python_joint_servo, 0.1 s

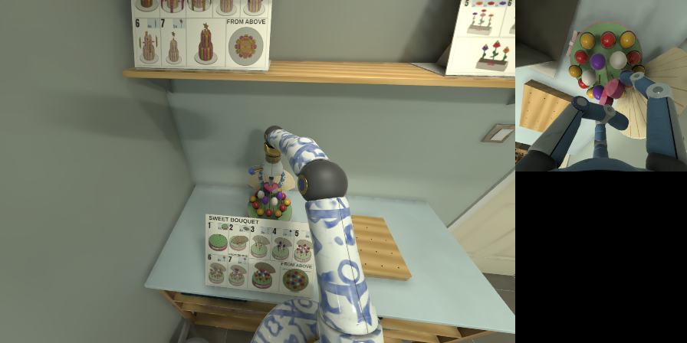R joints -13 45 9 63 -6 73 21, 614 176 1050, -1 1 -100, 100 0 -1, 57, tips 0 28 103, 37 19 149, -36 19 148. Torso joints 593. Base. Camera 25 162 1627, 76 10 -64, 12 -99 0
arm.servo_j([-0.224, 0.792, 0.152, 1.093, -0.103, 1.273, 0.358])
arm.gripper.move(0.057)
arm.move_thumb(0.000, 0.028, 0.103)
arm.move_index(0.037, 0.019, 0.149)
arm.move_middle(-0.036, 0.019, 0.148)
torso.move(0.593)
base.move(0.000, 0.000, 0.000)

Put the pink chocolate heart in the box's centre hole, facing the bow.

arm.servo_j([-0.224, 0.792, 0.152, 1.093, -0.103, 1.272, 0.358])
arm.gripper.move(0.043)
arm.move_thumb(0.000, 0.029, 0.103)
arm.move_index(0.037, 0.021, 0.148)
arm.move_middle(-0.037, 0.021, 0.148)
